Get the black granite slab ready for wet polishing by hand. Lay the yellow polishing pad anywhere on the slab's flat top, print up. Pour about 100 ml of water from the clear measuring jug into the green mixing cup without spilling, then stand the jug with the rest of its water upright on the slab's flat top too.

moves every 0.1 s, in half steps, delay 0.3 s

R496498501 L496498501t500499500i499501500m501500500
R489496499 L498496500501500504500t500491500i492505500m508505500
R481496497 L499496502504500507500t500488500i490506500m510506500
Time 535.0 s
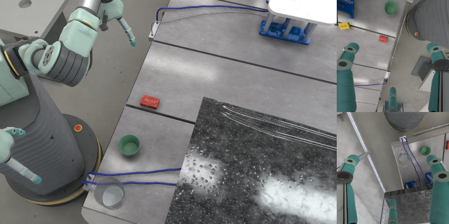C562 R405677304500600500588500548142t500418647i571541647m429541647e338639303 L456684422500600500412500452142t500582647i571459647m429459647e439643358

R460492489 L503494503511502518500t500489500i490506500m510506500
R438488483 L505494503516502529500t500492500i490505500m509505500
R413482472 L509492502523502544500t500494500i490505500m510506500
R388478464 L511494501531500556500t500495500i490505500m510506500
R372474458 L513494501536500563500t500495500i491505500m509505500
R363474456 L513496501542498568500t500493500i496502500m504502500
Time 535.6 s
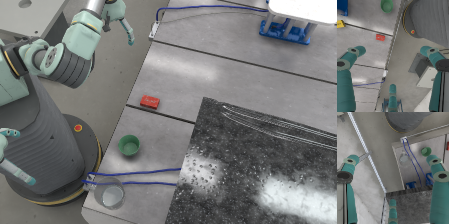C562 R399676302500600500588500548142t500418647i571541647m429541647e330638299 L457684423489599506412493452118t500567647i557467647m442467647e441646357

R370474458 L513498501542498568500t500492500i497502500m503502500
R384478465 L513500501544496569500t500499500m501501500e539576490
R409482473 L513502501544496567500t500495500i487508499m513508499
R434486482 L512504499544494567500t500499500i499501500m501501500
R458492488 L514504499544492567500t500498500i498501500m502501500
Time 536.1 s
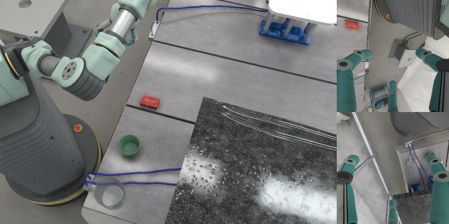C562 R375671294500600500588500548142t500418647i571541647m429541647e306635291 L458683423448580529422469446097t500558647i548472647m452472647e449660355

L514506499544490567500t500498500i506497500m495497500
L515506500544490567500e535600508
L515508500546488567500e532608511
L517508502546486567500i501499500e529614517
L519510501546484567500
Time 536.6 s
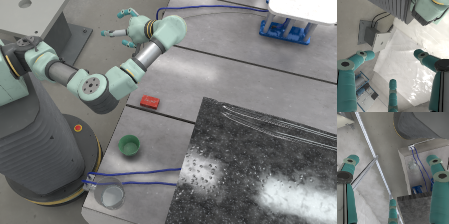C562 R364670290500600500588500548142t500418647i571541647m429541647e298635290 L461683423418536544443455431090t500555647i545474647m455474647e457678355

L521510503543480565500
L523512502545478563500
L526512504544474561500e517672568
L528514503546470561500e508688589
L528514503545464557500e498692614
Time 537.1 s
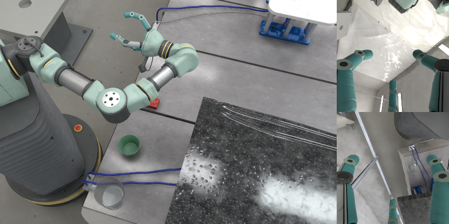C562 R364669290500600500588500548142t500418647i571541647m429541647e298635290 L465683423409482538472460413092t500554647i547473647m454474647e463703360

L530516503547458554500e489672629
L532516502547454548500e481654647
L533518502550450543500e477630656
L537522501550448535500e471610674
L540524502553444530500e467584679
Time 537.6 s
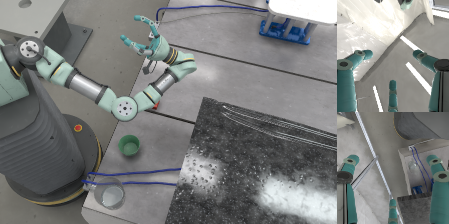C562 R364669290500600500588500548142t500418647i571541647m429541647e298635290 L472686422421439505506484401092t500554647i547473647m454474647e463737381

L544528501555444521500e464558686
R496498501 L546530503557442515500e461534691
L550534504559444506500e463506689
L552536503562446501500
L556540502564450492500
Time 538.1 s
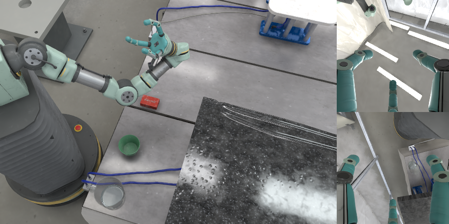C562 R364669290500600500588500548142t500418647i571541647m429541647e298635290 L481691421443431455541523412092t500554647i547473647m454474647e457754417

L560542500565454488500
L565546498567458481500
L571550495570464476500
L577556493571470472500
L582560490573476469500
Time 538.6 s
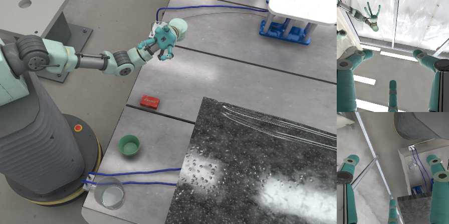C562 R364669290500600500588500548142t500418647i571541647m429541647e298635290 L493700420466460415568553448092t500554647i547473647m454474647e452746449

L588564488572480467500
L592566489574484465500
L596566495573486463500
L597566500575488463500
L595562509575490461500
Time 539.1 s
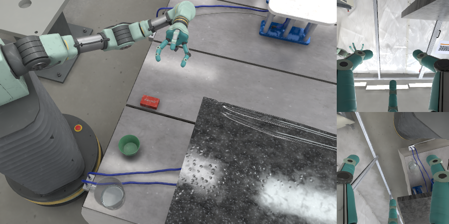C562 R364669290500600500588500548142t500418647i571541647m429541647e298635290 L510714418481511402584553489092t500554647i547473647m454474647e456723461

L593558518573490461500
L591554525572490459500
L590550531572492459500
L590548529569494456500
L591550527568496452500
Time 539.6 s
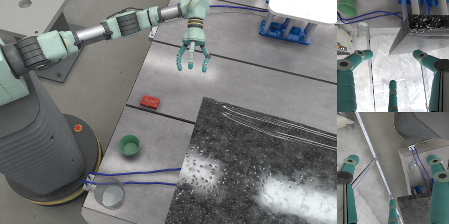C562 R364670290500600500588500548142t500418647i571541647m429541647e298635290 L528727419495556417594530514092t500554647i547473647m454474647e463707457

L590556515564498449500
L589562502559500446500
L584572491550502446500
L577584485542504446500e494536501
L568596483532504447500
